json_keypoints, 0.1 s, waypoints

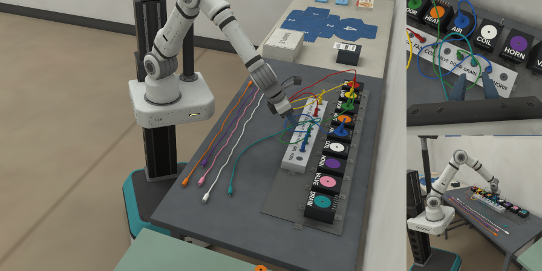R 528 389 147, 8 56 -83, 99 -14 0, 29. Base. Camera 1651 -252 994, -78 21 -59, 26 96 0
{"arm": {"points": [518.7, 322.1, 246.3, 503.7, 392.2, 147.0, 552.3, 385.4, 147.0]}, "base": [0.0, 0.0, 0.000]}

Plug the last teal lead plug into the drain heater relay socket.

{"arm": {"points": [535.3, 302.5, 285.0, 512.9, 359.0, 178.6, 561.9, 357.1, 178.6]}}
